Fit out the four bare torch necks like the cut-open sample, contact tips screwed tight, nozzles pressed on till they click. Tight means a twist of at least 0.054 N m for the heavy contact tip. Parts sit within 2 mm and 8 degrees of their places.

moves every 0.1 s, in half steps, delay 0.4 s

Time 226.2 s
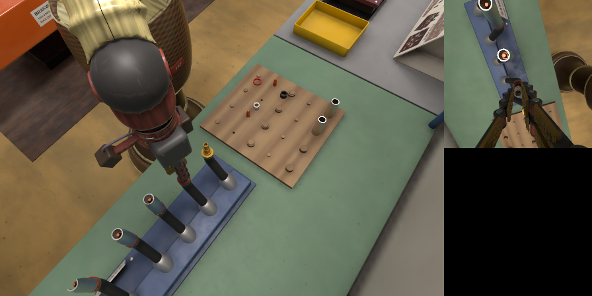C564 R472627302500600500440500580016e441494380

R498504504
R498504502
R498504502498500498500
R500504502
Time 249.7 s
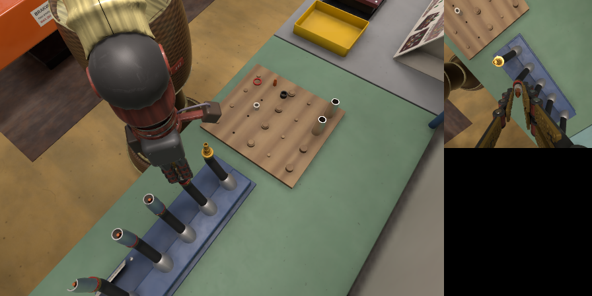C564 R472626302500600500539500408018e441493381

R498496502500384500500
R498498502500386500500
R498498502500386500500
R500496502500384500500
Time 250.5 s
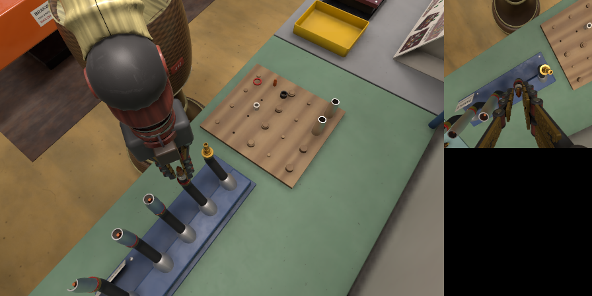C564 R472626302500600500587500549018e441493381

R500496502500384500500
R500496502500384500500
R500496502500386500500
R500496502500386500500
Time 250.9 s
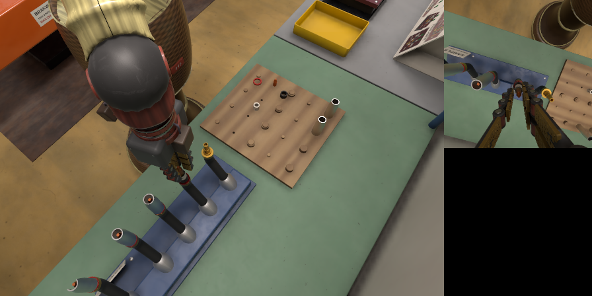C564 R472626302500600500521500598018e441494380

R500496504500390500500
R500496504500412500500
R500496504500440500482
R500496502500470500500
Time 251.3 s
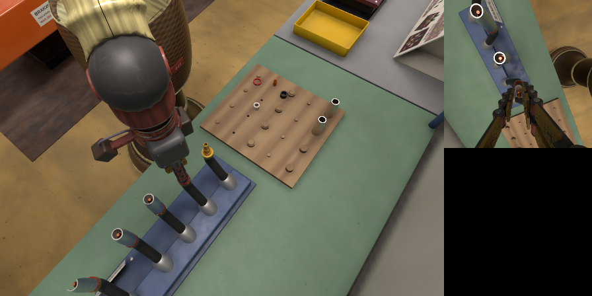C564 R472626302500600500433500574018e441494380

R500496502500490500500
hold
hold
hold
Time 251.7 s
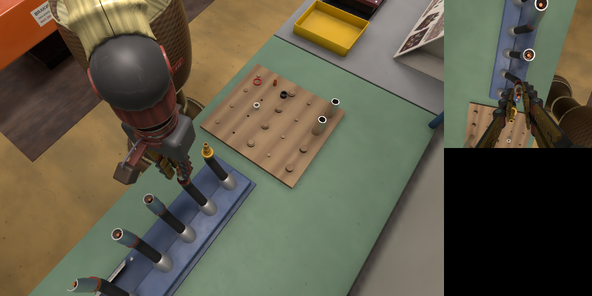C564 R472626302499600500407499536018e441494380

hold
hold
hold
hold
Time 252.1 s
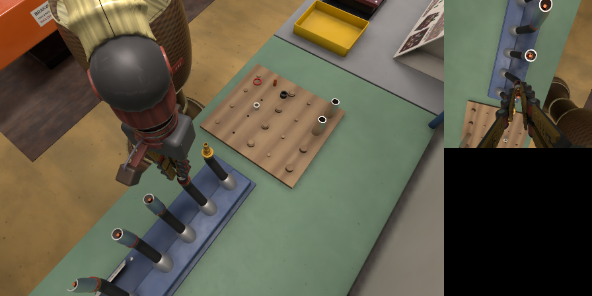C564 R472626302499600500406499535010e441494380

hold
hold
R500496504500548498500
R500496504498594498500
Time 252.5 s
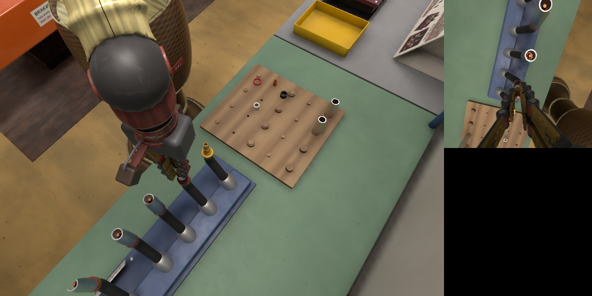C564 R472626302499600500406499535009e441494380

R500496504498614500500
R500496504500616500500
R500496504500616500500
R500496502500616500500
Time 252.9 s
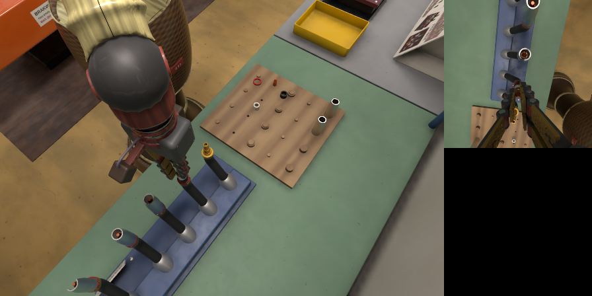C564 R472626302500600500416500555009e441494380

R500496502500616500500
R500496502498618498500
R500496502498618500500
R500496502498616500500
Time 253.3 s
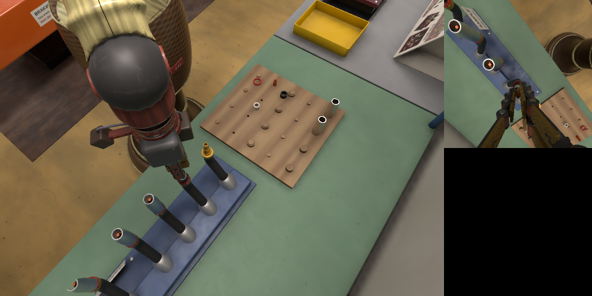C564 R472626302499600500484500599009e441494380

R500496502498616500500
R500496502498616498500
R500496502498616500500
R500496502498616500500
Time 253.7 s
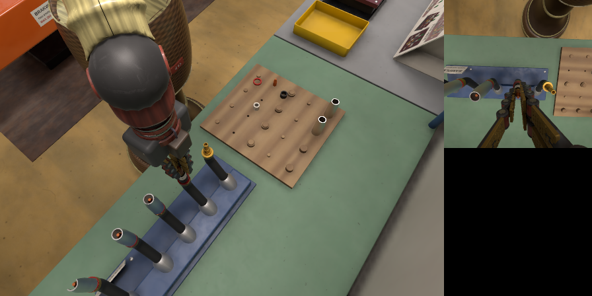C564 R472626303499600500564500577009e441494380

R500496502498618500500
R500496502498616500500
R500496502498616500500
R500496502498616500500
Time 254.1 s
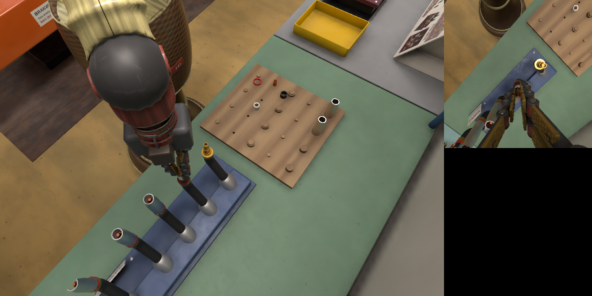C564 R472626303499600501600501504009e441494380

R498496502498616500500
R498496502498614500500
R498496502500614502500
R498496504500614502500
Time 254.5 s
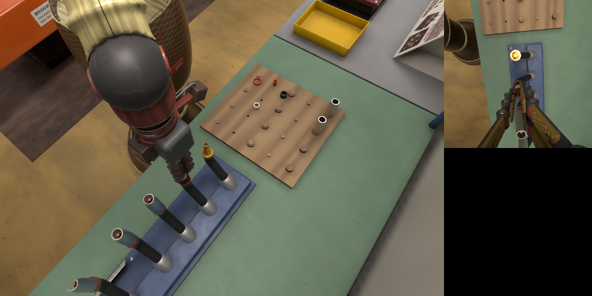C564 R472626303500600500569500427009e441494380

R500496504498616502500
R500496504498612500500
R500496504500588500500
R498496504500558500514
